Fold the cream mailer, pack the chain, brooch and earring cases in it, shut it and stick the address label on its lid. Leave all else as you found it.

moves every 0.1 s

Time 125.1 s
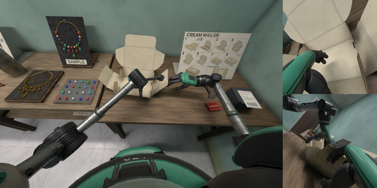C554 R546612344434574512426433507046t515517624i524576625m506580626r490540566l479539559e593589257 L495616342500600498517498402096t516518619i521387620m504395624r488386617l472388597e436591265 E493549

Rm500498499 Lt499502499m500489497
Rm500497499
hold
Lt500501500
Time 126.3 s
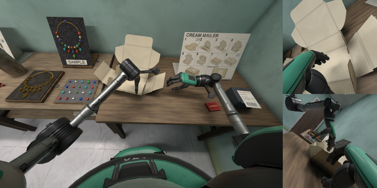C554 R546612344434574513426433507036t516523624i523573625m506574625r490540566l479539559e593589258 L489607347500600499502499400096t515511623i521396624m504397625r488395621l472400605e431588269 E493549

R496487506499504501500t500505500i500498500m500498500 L462506529501525500500t500492502i500510502m500510501r500510501l501504502
R493476511498507502500t501515497i500492499m500493498r500500498l500500498 L461508530501526500500i500507501r500510500l501504502
R487474514497510503500t500502500i500499500m500499500r501500500l500500501 L461508530501526500500t500497500i500505500m500505500r500504500l500502501
R483481512497510503500t499493501i500502501m500501501r500500501l500500501 L464510528501525500500t499497500i500504500m500505500r500504500
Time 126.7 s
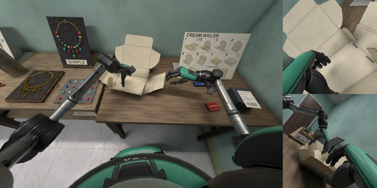C554 R542604349434573518429431517026t516529623i524570625m506571624r490540565l479539559e593589257 L474610359499600499464499407084t515504624i521406626m504405625r488405622l473406607e418582270 E493549

R487490507498507503500r500500501 L473520521502518499500t499494500i500504500
R495496503 L482529513502510499500t500498500i501500500m500501500
L491523505501505500500t500490501i500504500m500502500
Lt500498500i500501500m500501500
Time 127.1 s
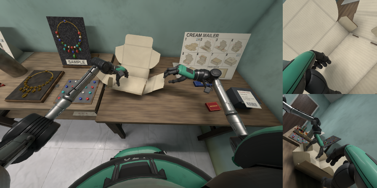C554 R539602350433572519431430521037t515521624i524573626m506572625r490540566l479539560e592590257 L467619364499600500451500413073t515497625i521409626m504408625r488407622l472406607e415581270 E493549

L500501500500500500500t500493500i500502500m500502500
R500500499 Lt500502500i500499500m500499500
Lm500499500
Lt500503500
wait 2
R500499499
hold
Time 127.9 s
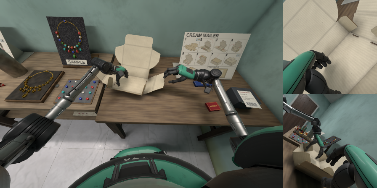C554 R539602350433572520431430521037t515521624i524573626m506572625r490540566l479539560e592590257 L467619364500600500451500413074t515498625i521409626m504408625r488407622l472406607e415581270 E493549

hold
hold
R493506502500500499500t500506500i500494500m500495500
R487511504
R484513505t500506500i500494500m500495500
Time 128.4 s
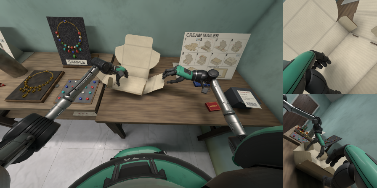C554 R537603351434572519431431521031t515524625i524569626m506570625r490540566l479539560e590591257 L467619364500600500451500413074t515498625i521409626m504408625r488407622l472406607e415581270 E493549

R486513505t500505500i500494500m500495500 L500501500
R491508503t500504500i500494500m500495500 L500504499
R497502501501499500500t500504500i500494500m500495500 L501508499
Rt500504500i500494500m500495500 L501510499
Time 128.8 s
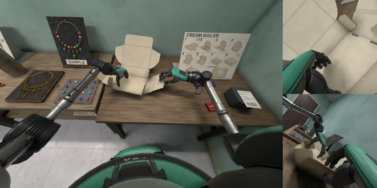C554 R533608352433572519431431520016t515530625i524561626m506563625r490540566l479539560e588592259 L467621364500600500451500413074t515498625i521409626m504408625r488407622l472406607e415581270 E493549

R500500499500500500500t500505500i500494500m500495500 L501510499
Rt500505500i500493500m500495500 L501510499
Rt500505500i500493499m500495500 L501509499
Rt500505500i500495499m500495500 L500506499
